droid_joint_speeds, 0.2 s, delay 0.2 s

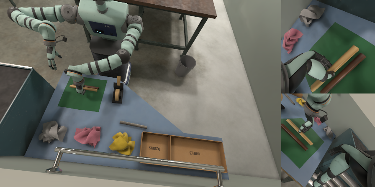R joints 70 87 -34 139 100 -102 103, 471 -236 147, 0 0 -100, 100 0 0, 81, tips 13 -10 103, 18 89 104, 3 90 105. L joints 107 21 -78 62 116 -100 97, 578 -61 44, -50 -1 -87, -87 -3 50, 12, tips 13 -29 104, 18 -53 105, 4 -55 105. Torso joints 118. Base. Camera 961 297 875, -44 5 -90, -12 99 11

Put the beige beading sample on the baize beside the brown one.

[0.00, 0.00, 0.00, 0.00, 0.00, 0.00, 0.00, 0.00, 0.000, 0.000, 0.000, 0.000, 0.000, 0.000, 0.000, 0.000, 0.000, -0.06, -0.02, -0.02, 0.02, -0.07, 0.06, 0.00, 1.00, 0.000, 0.000, 0.000, 0.000, 0.000, 0.000, 0.000, 0.000, 0.000, 0.000, 0.000, 0.000, 0.00]
